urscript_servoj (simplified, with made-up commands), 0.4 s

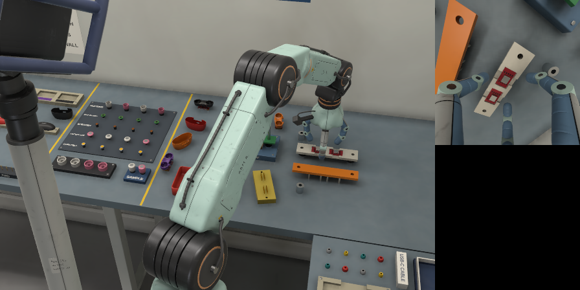R joints 42 43 70 9 56 -27, 452 -416 41, 4 -2 -100, 94 -33 5, 72, tips 0 -44 147, 38 22 146, -38 22 146. Torso joints 192. Base. Camera -628 -8 1002, 76 -7 -65, -12 -99 -2
servoj([0.7286, 0.7570, 1.2229, 0.1636, 0.9820, -0.4699])
rq_move(126)
set_thumb([0.000, -0.044, 0.147])
set_index([0.038, 0.022, 0.146])
set_middle([-0.038, 0.022, 0.146])
set_torso([0.192])
set_base([0.000, 0.000, 0.0000])

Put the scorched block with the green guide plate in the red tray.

servoj([0.6779, 0.6479, 1.2287, 0.1422, 1.0891, -0.3959])
rq_move(112)
set_thumb([0.000, -0.048, 0.147])
set_index([0.041, 0.024, 0.146])
set_middle([-0.041, 0.024, 0.146])
